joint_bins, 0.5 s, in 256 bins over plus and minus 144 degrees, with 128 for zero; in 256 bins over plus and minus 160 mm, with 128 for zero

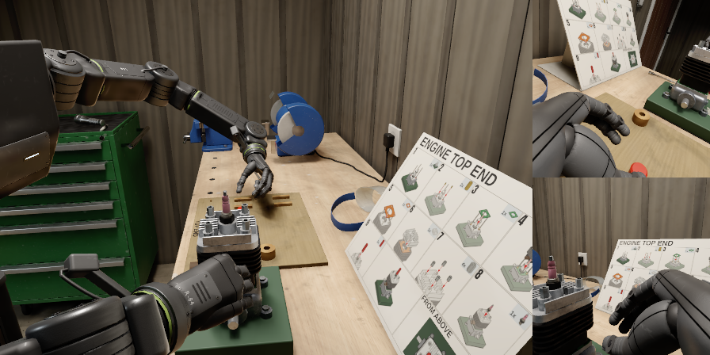R joints 36 55 -48 106 119 -35 -15, 482 -97 175, -18 76 -63, 79 49 36, 11, tips 13 27 105, 18 51 105, 3 51 105, -10 52 102, -23 53 92. L joints 57 79 -90 74 165 -66 -49, 410 382 94, -34 -74 -57, -91 42 0, 38, tips 13 -14 105, 20 -65 105, 5 -64 105, -8 -34 56, -18 -33 50. Torso joints 810. Base. Camera 625 -479 462, -18 92 -35, 98 18 -4

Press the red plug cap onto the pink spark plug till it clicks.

128 128 128 128 128 128 128 34 128 128 128 128 128 128 128 128 128 128 128 128 128 128 128 122 126 131 128 128 130 126 120 128 128 128 128 128 128 128 128 128 128 128 128 128 128 128 128 128 128 128
